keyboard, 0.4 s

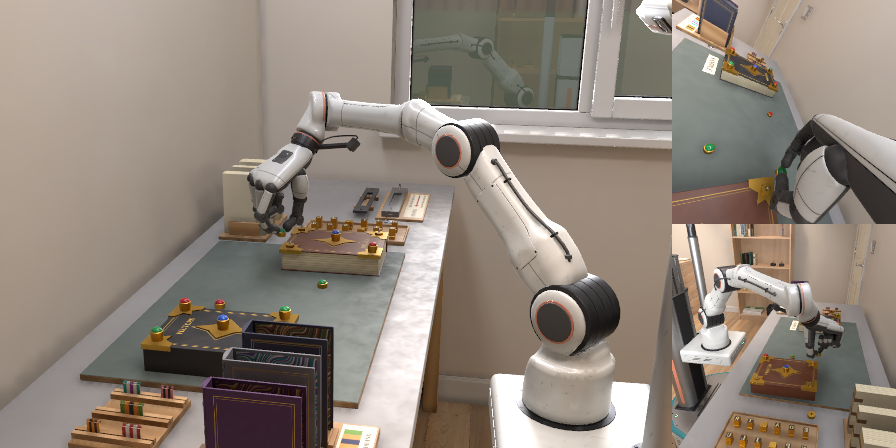R -121 525 1610, -6 100 -2, -71 -6 -70, 4, tips 25 47 155, 26 81 157, 10 63 91, -14 61 81, -31 59 74. Base. Camera 1423, 0 30 95, 100 -1 0

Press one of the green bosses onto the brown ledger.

> d16 f8 w12 q2 x4
